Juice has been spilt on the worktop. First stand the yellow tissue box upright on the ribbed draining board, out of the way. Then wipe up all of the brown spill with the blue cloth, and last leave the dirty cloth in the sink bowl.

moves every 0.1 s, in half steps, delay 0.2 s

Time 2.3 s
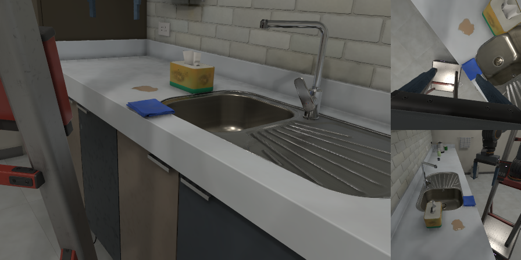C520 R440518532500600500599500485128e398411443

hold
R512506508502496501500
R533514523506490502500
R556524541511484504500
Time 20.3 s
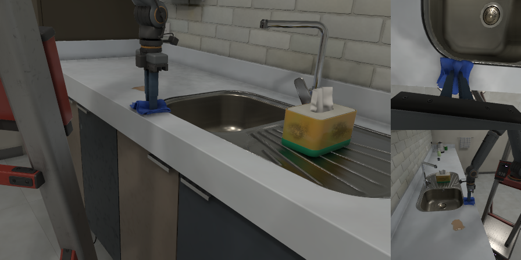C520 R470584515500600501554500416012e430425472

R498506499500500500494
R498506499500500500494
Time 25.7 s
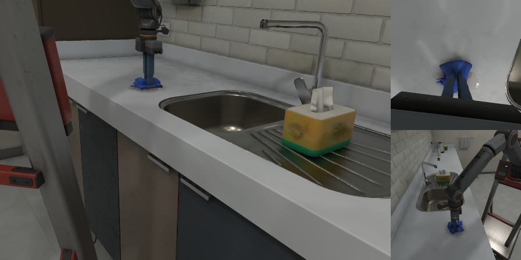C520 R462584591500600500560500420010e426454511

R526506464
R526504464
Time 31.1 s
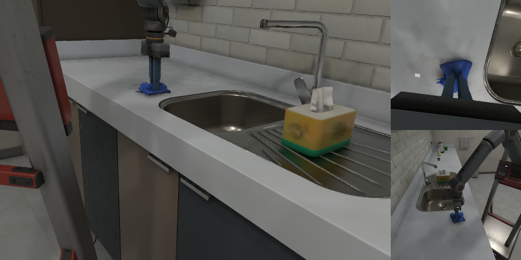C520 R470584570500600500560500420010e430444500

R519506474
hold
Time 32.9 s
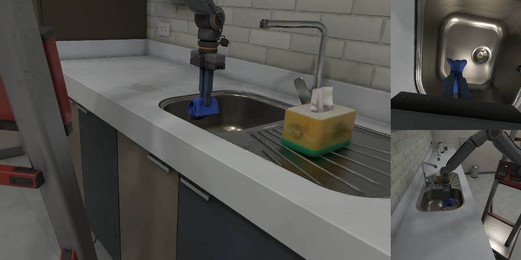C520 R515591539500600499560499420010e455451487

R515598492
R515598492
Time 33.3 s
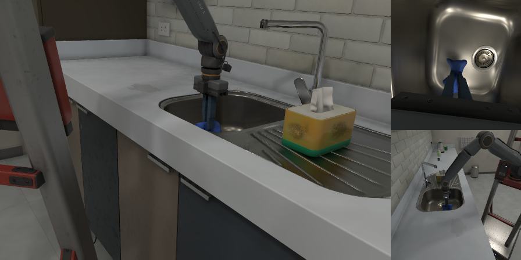C520 R519615537500600499560499420010e463464492

R508546496
R503522499
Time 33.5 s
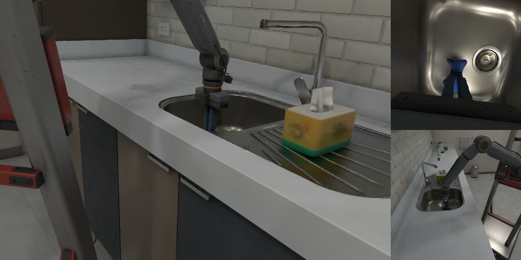C520 R520621537500600499560499420010e466470493

hold
hold
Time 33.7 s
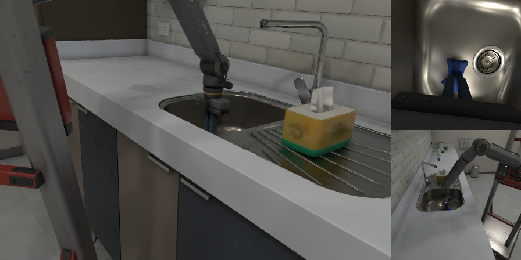C520 R520624536500600499560499420010e467472493

R500500500
R500500500500500500540
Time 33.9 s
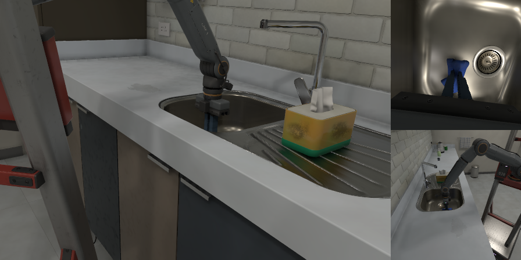C520 R520624536500600499560499420010e467472493

R500500500500500500540
R500500500500500500540
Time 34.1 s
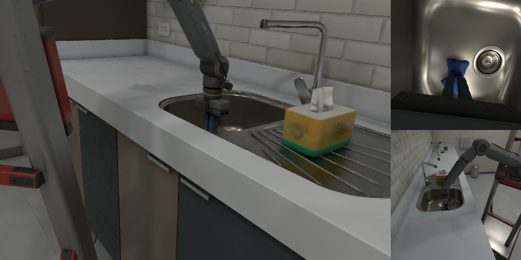C520 R520624537500600499560499420010e467472493

R500500500500500500540
R500500500500500500540
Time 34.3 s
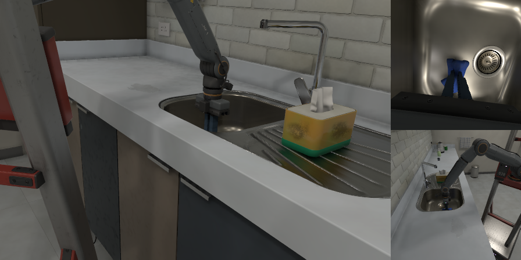C520 R520624537500600499560499420010e467472493

R500500500500498500540
R500500500500498500529
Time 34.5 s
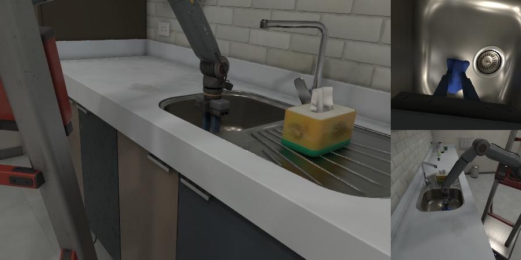C520 R520624537500600499560499420050e467472493

hold
R498496499
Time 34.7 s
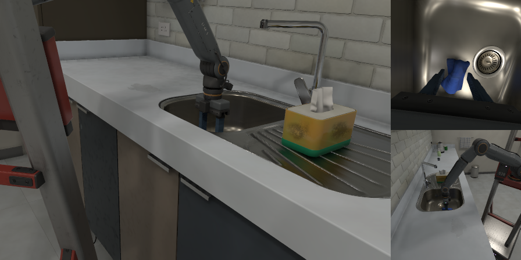C520 R520624537500600499561499421079e467472493

R496476499
R496450501
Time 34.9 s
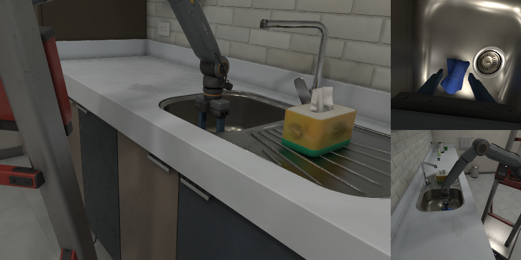C520 R520623536500600499561499421079e467472493

R494424500
R490408499
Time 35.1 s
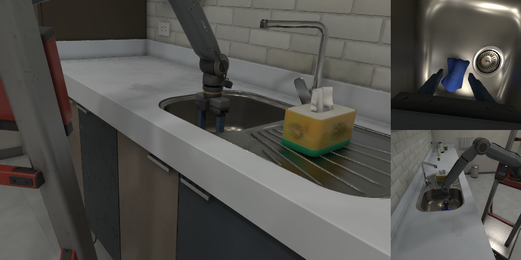C520 R520617536501600499561499421079e465468492

R489396496
R490394499
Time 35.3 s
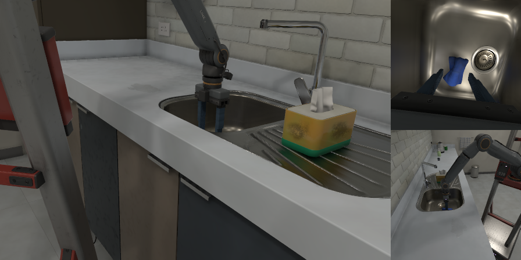C520 R518606536501600500561499421079e462461490

R490394499
R488394498
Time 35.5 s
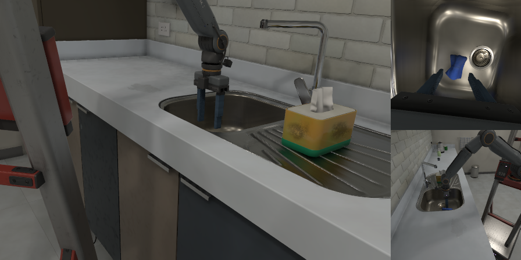C520 R518598536501600500561499421079e458454487

R485394495
R479398493
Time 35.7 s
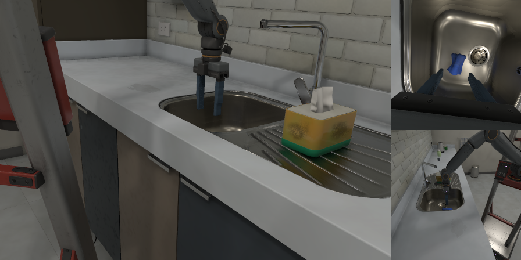C520 R516583536501600500561499421079e454447484

R464404487
R449412482
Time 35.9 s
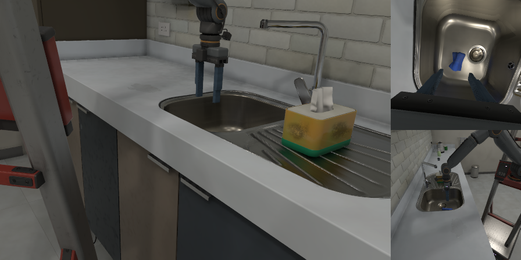C520 R514575535501600500561499421079e449441481

R438428478
R436446476
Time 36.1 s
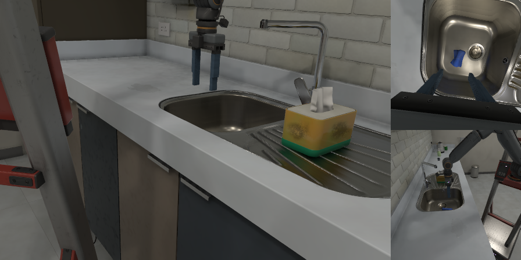C520 R509566534501600500561499421079e443434476

R448464479
R465478485
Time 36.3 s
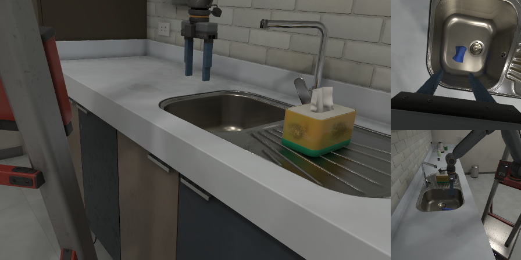C520 R501558530501600500561499421079e437429472

R481490494
hold
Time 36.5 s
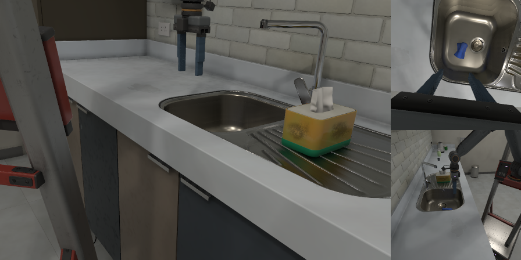C520 R498557529501600500561499421079e434426470

hold
hold
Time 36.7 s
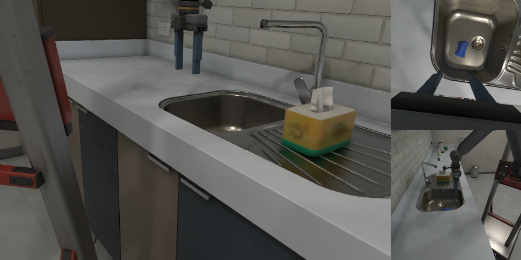C520 R497556529501600499561499421079e433426470

hold
hold
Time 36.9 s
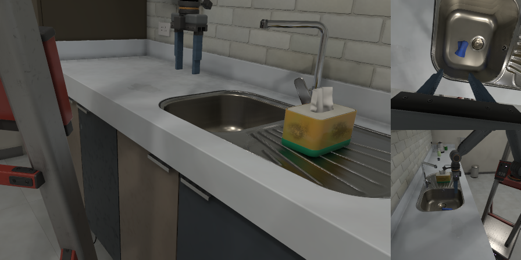C520 R497556529500600499561499421079e433426470

hold
hold
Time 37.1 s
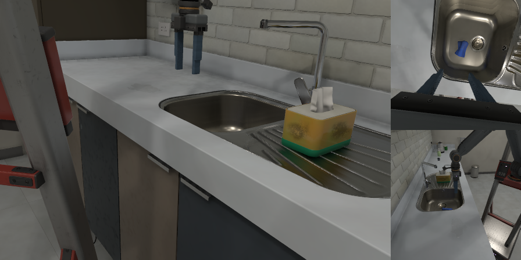C520 R498556529500600499561499421079e433426470

hold
hold
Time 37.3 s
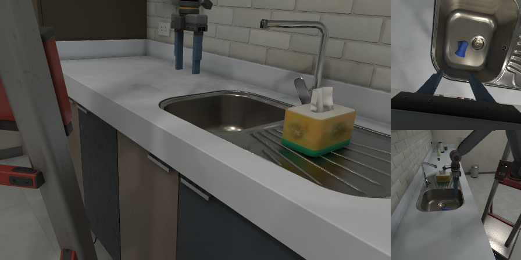C520 R498556529500600499561499421079e434426470

hold
hold
